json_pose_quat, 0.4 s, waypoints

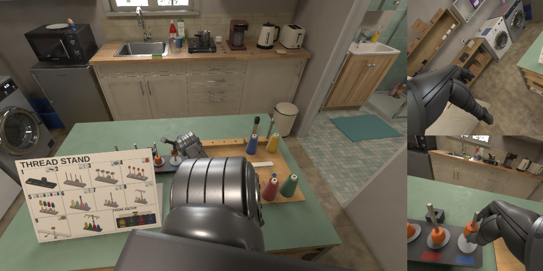R 295 -643 109, 47 -2 -88, -2 -100 1, 13, tips 12 22 104, 12 58 106, 6 36 61, -8 34 54, -18 33 49. L 447 158 581, 0 0 -100, -100 0 0, 81, tips 13 10 103, 18 -89 104, 3 -90 105, -11 -90 102, -24 -88 86. Base. Head -80 42. Camera 66 -83 728, 13 -73 -67, -98 -17 0
{"right": {"position": [0.295, -0.643, 0.109], "rotation": [0.008, 0.970, -0.009, 0.243], "gripper": 0.013, "thumb": [0.012, 0.022, 0.104], "index": [0.012, 0.058, 0.106], "middle": [0.006, 0.036, 0.061], "ring": [-0.008, 0.034, 0.054], "little": [-0.018, 0.033, 0.049]}, "left": {"position": [0.447, 0.158, 0.581], "rotation": [0.000, 0.708, -0.707, -0.001], "gripper": 0.081, "thumb": [0.013, 0.010, 0.103], "index": [0.018, -0.089, 0.104], "middle": [0.003, -0.090, 0.105], "ring": [-0.011, -0.090, 0.102], "little": [-0.024, -0.088, 0.086]}, "base": [0.000, 0.000, 0.000], "head": [-1.397, 0.734]}

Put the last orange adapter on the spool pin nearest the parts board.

{"right": {"position": [0.296, -0.643, 0.065], "rotation": [0.009, 0.970, -0.009, 0.243], "gripper": 0.010, "thumb": [0.012, 0.024, 0.104], "index": [0.013, 0.055, 0.105], "little": [-0.018, 0.033, 0.048]}}
